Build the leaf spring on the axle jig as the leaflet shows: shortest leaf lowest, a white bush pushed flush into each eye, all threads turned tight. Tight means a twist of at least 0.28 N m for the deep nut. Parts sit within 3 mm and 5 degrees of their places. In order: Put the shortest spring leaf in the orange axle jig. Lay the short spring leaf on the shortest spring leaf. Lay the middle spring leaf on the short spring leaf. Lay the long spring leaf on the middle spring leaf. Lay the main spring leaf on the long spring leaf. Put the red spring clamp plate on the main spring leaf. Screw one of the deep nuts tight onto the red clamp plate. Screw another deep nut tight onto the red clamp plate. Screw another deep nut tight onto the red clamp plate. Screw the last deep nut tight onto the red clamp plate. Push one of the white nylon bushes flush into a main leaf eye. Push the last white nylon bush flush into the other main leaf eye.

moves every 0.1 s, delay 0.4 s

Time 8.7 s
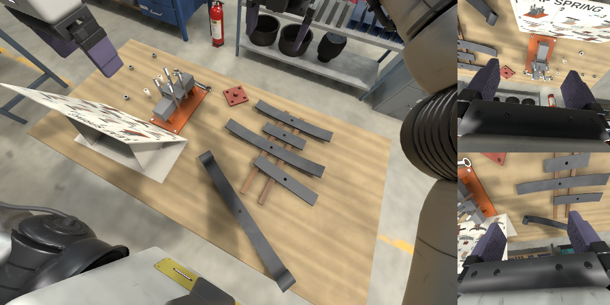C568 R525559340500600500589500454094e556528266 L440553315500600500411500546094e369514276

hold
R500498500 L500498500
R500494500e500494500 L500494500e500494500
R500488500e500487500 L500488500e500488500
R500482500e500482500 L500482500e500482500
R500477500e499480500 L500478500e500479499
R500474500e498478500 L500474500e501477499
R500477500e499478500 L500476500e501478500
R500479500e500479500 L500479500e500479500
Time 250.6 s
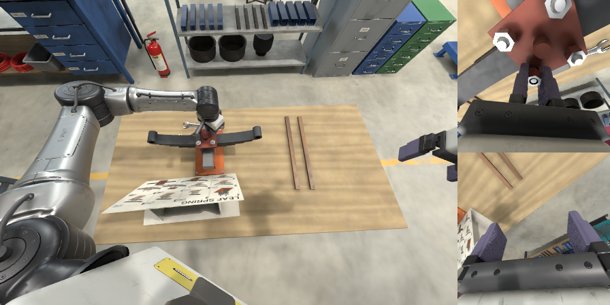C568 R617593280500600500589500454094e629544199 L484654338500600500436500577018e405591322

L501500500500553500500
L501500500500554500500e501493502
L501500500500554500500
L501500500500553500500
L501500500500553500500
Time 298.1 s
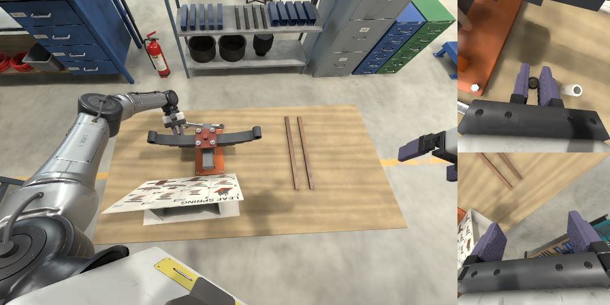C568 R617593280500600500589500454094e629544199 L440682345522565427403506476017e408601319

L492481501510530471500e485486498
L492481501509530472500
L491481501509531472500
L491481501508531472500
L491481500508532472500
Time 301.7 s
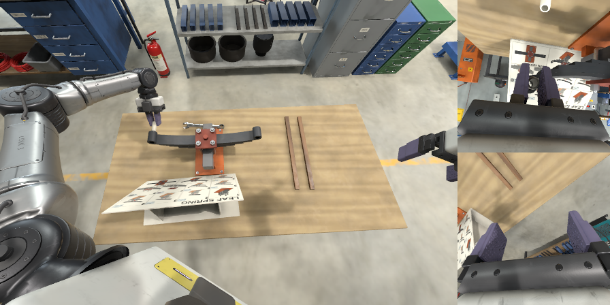C568 R617593280500600500589500454094e629544199 L422654345503577436600500505017e381585311

L500500498
L500500497
L500500495
L500500494
L500500494
L500501494
L501501493
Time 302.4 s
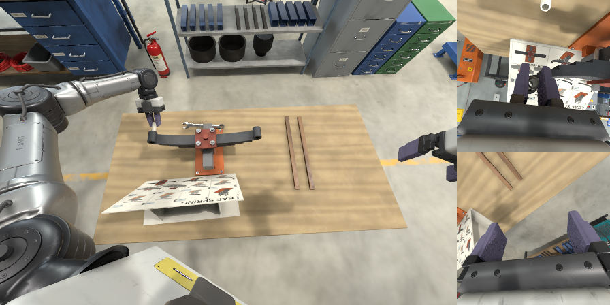C568 R617593280500600500589500454094e629544199 L422654344503577436600500505017e381585311

L501501493
L500501493
L500501493
L501501493
L501501493
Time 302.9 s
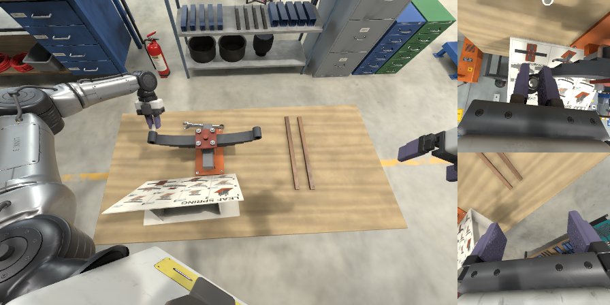C568 R617593280500600500589500454094e629544199 L422654341503577436600500505017e379584309

L501501494
L500501496
hold
hold
L500501499500500500540
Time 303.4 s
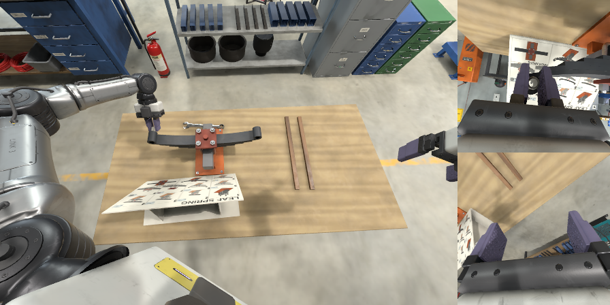C568 R617593280500600500589500454094e629544199 L422654338503576436600500505017e377584308

L500501499500500500540
L500501499500500500540
L500501499500500500540
L500501499500500500540
L500500499500500500540
L500500499500500500540
L500500501501500500540
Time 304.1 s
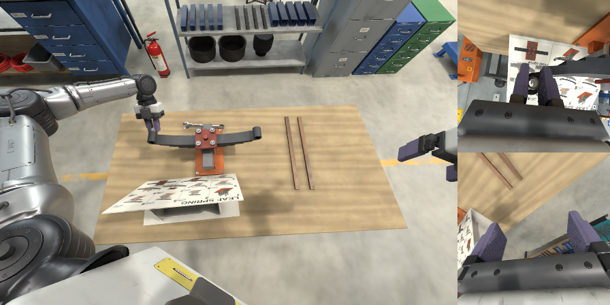C568 R617593280500600500589500454094e629544199 L422654337503576436600500505022e376584307

L500500501500500500539
L500500500500500500500
hold
hold
hold
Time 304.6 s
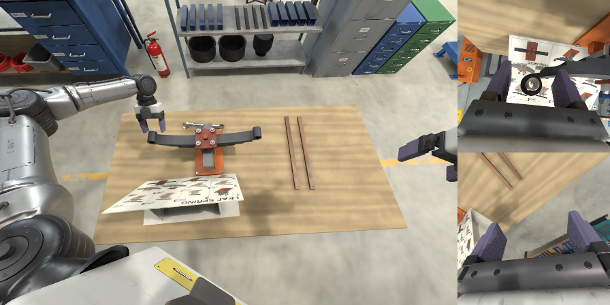C568 R617593280500600500589500454094e629544199 L422654337503577436600500505067e376584307

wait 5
L500500500500499501500
L499498499503493503500
L497497498506486506500
L494495497510477509500
L494494496512470511500
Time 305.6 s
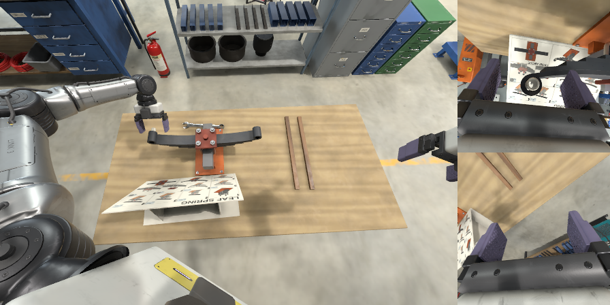C568 R617593280500600500589500454094e629544199 L422654337503577436600500505093e376584307

L494495494511466511500
L494497492510465509500
L496498491510464507500
L498499490510463505500
L502501490508462503500
